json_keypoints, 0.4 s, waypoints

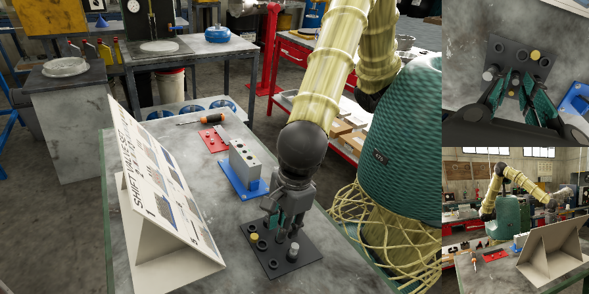R 639 185 56, 0 0 -100, 14 -99 0, 26. Camera 876 511 554, -21 -78 -59, -97 26 1
{"arm": {"points": [639.3, 185.2, 175.9, 635.9, 208.4, 55.9, 642.3, 162.3, 55.8]}}

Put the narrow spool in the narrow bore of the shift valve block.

{"arm": {"points": [639.4, 184.5, 173.0, 637.7, 199.3, 53.1, 641.4, 171.1, 53.0]}}
